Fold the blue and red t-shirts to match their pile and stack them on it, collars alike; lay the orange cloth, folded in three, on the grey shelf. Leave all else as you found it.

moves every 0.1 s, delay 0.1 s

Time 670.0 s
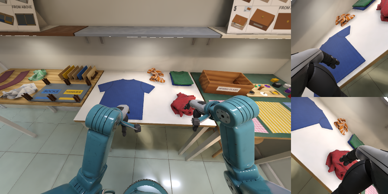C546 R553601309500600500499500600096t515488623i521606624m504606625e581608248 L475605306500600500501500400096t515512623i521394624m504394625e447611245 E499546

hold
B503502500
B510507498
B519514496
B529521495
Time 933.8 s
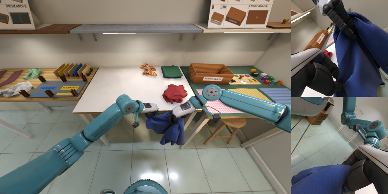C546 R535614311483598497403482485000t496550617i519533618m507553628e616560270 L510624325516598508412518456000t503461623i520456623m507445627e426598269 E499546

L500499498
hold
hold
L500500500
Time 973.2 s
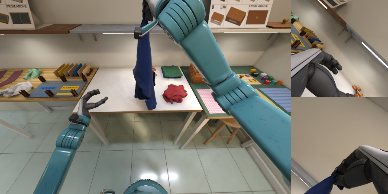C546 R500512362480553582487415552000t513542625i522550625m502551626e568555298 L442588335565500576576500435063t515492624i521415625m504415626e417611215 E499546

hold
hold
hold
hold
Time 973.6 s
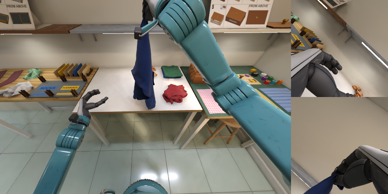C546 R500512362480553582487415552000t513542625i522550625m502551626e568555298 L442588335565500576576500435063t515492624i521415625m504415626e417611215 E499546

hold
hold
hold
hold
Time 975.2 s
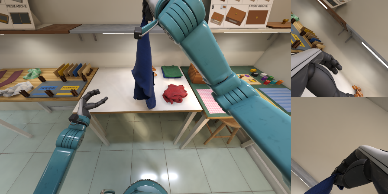C546 R500512362480553582487415552000t513542625i522550625m502551626e568555298 L442588335565500576576500435063t515492624i521415625m504415626e417611215 E499546

hold
hold
hold
hold
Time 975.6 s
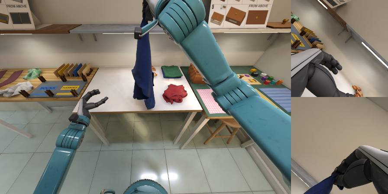C546 R500512362480553582487415552000t513542625i522550625m502551626e568555298 L442588335565500576576500435063t515492624i521415625m504415626e417611215 E499546

hold
hold
hold
hold
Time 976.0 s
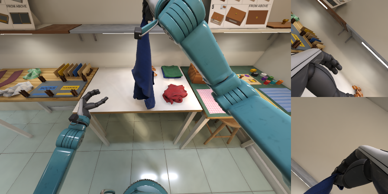C546 R500512362480553582487415552000t513542625i522550625m502551626e568555298 L442588335565500576576500435063t515492624i521415625m504415626e417611215 E499546

hold
hold
hold
hold
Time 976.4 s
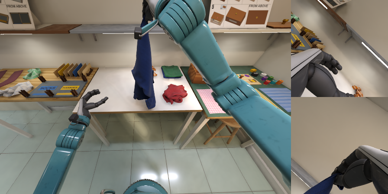C546 R500512362480553582487415552000t513542625i522550625m502551626e568555298 L442588335565500576576500435063t515492624i521415625m504415626e417611215 E499546

hold
hold
hold
hold
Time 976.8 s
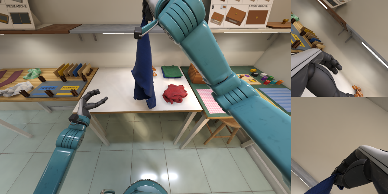C546 R500512362480553582487415552000t513542625i522550625m502551626e568555298 L442588335565500576576500435063t515492624i521415625m504415626e417611215 E499546

hold
hold
hold
hold
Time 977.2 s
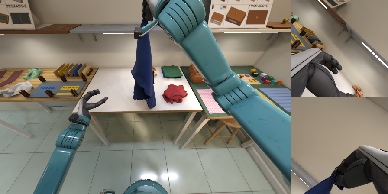C546 R500512362480553582487415552000t513542625i522550625m502551626e568555298 L442588335565500576576500435063t515492624i521415625m504415626e417611215 E499546

hold
hold
hold
hold
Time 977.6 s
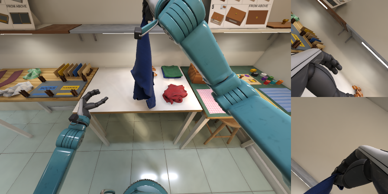C546 R500512362480553582487415552000t513542625i522550625m502551626e568555298 L442588335565500576576500435063t515492624i521415625m504415626e417611215 E499546

hold
hold
hold
hold
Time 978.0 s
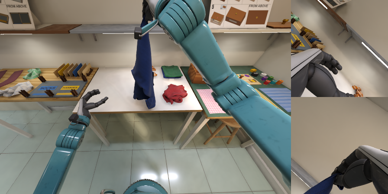C546 R500512362480553582487415552000t513542625i522550625m502551626e568555298 L442588335565500576576500435063t515492624i521415625m504415626e417611215 E499546

hold
hold
hold
hold
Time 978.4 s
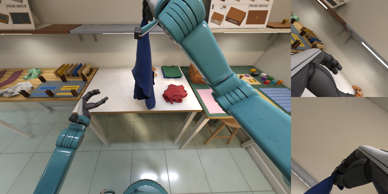C546 R500512362480553582487415552000t513542625i522550625m502551626e568555298 L442588335565500576576500435063t515492624i521415625m504415626e417611215 E499546

hold
hold
hold
hold
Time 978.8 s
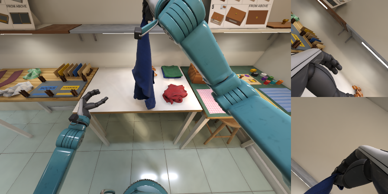C546 R500512362480553582487415552000t513542625i522550625m502551626e568555298 L442588335565500576576500435063t515492624i521415625m504415626e417611215 E499546

hold
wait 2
L500500500500501500500
R501500501500497500500 L500499502499502501500
R501500502500494500500 L500497504499504502500
